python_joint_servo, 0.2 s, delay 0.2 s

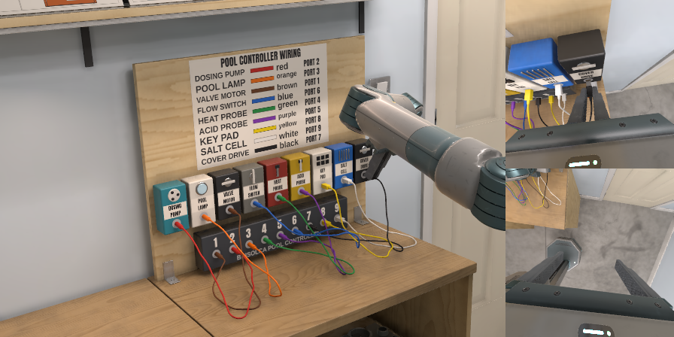R joints -9 135 43 93 -41 108 -147, 424 -379 560, 0 0 -100, 0 -100 0, 128. L joints 103 -1 -109 68 77 -65 76, 799 -94 181, 54 -1 -84, -1 -100 0, 14. Torso joints 667. Base. Camera -643 1184 783, 82 -49 -29, -53 -85 -5
right.servo_j([-0.163, 2.352, 0.743, 1.629, -0.721, 1.888, -2.564])
right.gripper.move(0.128)
left.servo_j([1.793, -0.025, -1.908, 1.194, 1.340, -1.142, 1.319])
left.gripper.move(0.014)
torso.move(0.667)
base.move(0.000, 0.000, 0.000)

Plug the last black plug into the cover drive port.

right.servo_j([-0.166, 2.353, 0.743, 1.627, -0.721, 1.887, -2.566])
left.servo_j([1.777, -0.040, -1.897, 1.127, 1.357, -1.139, 1.260])
left.gripper.move(0.007)
